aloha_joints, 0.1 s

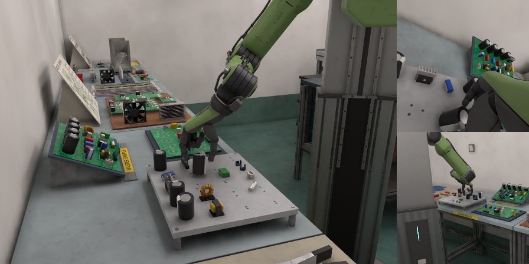R joints -10 37 106 -96 92, 357 -445 49, -1 1 -100, 8 -100 -1, 30, tips 15 16 124, 15 78 126, 6 43 74, -10 41 66. Torso joints 809. Base. Camera 1183 -227 414, -91 -24 -33, -25 97 -2
[-0.175, 0.646, 1.853, -1.672, 1.610, 0.32, 0.015, 0.016, 0.124, 0.015, 0.078, 0.126, 0.006, 0.043, 0.074, -0.010, 0.041, 0.066, 0.809, 0.000, 0.000, 0.000]

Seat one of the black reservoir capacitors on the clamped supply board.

[-0.176, 0.645, 1.855, -1.673, 1.611, 0.30, 0.015, 0.018, 0.124, 0.015, 0.075, 0.126, 0.006, 0.044, 0.074, -0.010, 0.041, 0.065, 0.809, 0.000, 0.000, 0.000]
